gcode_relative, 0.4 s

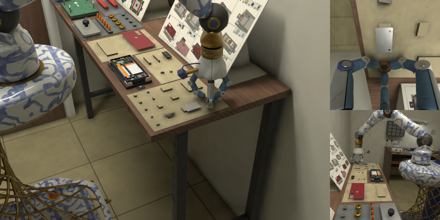R 542 -247 811, 0 -1 -100, 50 86 -1, 26, tips 0 -23 132, 17 10 132, -18 9 132. Base. Camera 36 -980 1436, 36 72 -60, 89 -45 -2

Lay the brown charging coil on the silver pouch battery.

G91 G1 X-8.3 Y17.6 Z19.5 A0.0 B0.0 C0.0 S22.3
M100 (middle) 1.6 0.2 -0.1
